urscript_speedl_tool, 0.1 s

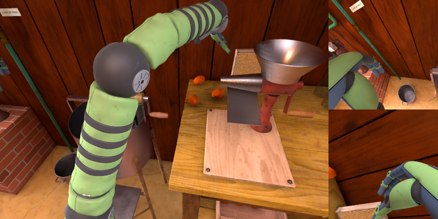R 233 332 773, 56 79 24, -17 -17 97, 44, tips 15 11 146, 23 70 144, 6 71 143. L -611 328 597, 0 100 0, 44 0 -90, 118, tips 15 27 141, 23 -110 144, 6 -110 144. Camera 1440, -4 65 76, 100 6 0

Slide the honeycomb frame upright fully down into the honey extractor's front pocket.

speedl(in_tool([-0.165, 0.005, 0.153, -0.05, -0.31, 0.11]), a=5) # right
rq_move(157) # right
set_thumb([0.000, 0.000, 0.000]) # right
set_index([0.000, 0.000, 0.000]) # right
set_middle([0.000, 0.000, 0.000]) # right
speedl(in_tool([0.000, 0.000, 0.000, 0.00, 0.00, 0.00]), a=5) # left
rq_move(0) # left
set_thumb([0.000, 0.000, 0.000]) # left
set_index([0.000, 0.000, 0.000]) # left
set_middle([0.000, 0.000, 0.000]) # left
